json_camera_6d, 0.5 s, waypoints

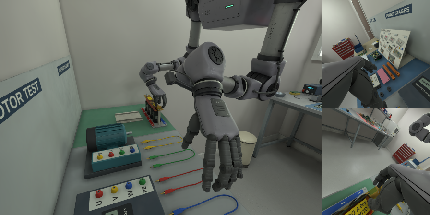R -11 -17 981, -2 92 39, 77 26 -58, 38, tips 16 22 124, 23 73 126, 5 75 125, -11 40 66, -27 38 60. L 74 113 315, -21 92 32, -26 -37 89, 96, tips 15 12 123, 26 -105 124, 5 -106 125, -16 -106 122, -40 -102 103. Base. Camera 499, 2 -92 -39
{"right": {"position": [-0.011, -0.017, 0.981], "rotation": [0.632, -0.294, 0.717, 0.775, 0.259, -0.577], "gripper": 0.038, "thumb": [0.016, 0.022, 0.124], "index": [0.023, 0.073, 0.126], "middle": [0.005, 0.075, 0.125], "ring": [-0.011, 0.040, 0.066], "little": [-0.027, 0.038, 0.060]}, "left": {"position": [0.074, 0.113, 0.315], "rotation": [-0.941, -0.103, -0.321, -0.264, -0.369, 0.891], "gripper": 0.096, "thumb": [0.015, 0.012, 0.123], "index": [0.026, -0.105, 0.124], "middle": [0.005, -0.106, 0.125], "ring": [-0.016, -0.106, 0.122], "little": [-0.040, -0.102, 0.103]}, "base": [0.000, 0.000, 0.000]}

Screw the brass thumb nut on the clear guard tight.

{"right": {"position": [-0.036, 0.001, 0.938], "rotation": [0.636, -0.285, 0.717, 0.771, 0.264, -0.579], "gripper": 0.036, "thumb": [0.016, 0.021, 0.124], "index": [0.023, 0.072, 0.125], "middle": [0.005, 0.071, 0.125], "ring": [-0.011, 0.040, 0.066], "little": [-0.027, 0.038, 0.059]}, "left": {"position": [0.074, 0.113, 0.313], "rotation": [-0.941, -0.103, -0.321, -0.264, -0.367, 0.892], "gripper": 0.096, "thumb": [0.015, 0.012, 0.123], "index": [0.026, -0.105, 0.124], "middle": [0.005, -0.106, 0.125], "ring": [-0.016, -0.106, 0.122], "little": [-0.040, -0.102, 0.103]}, "base": [0.000, 0.000, 0.001]}
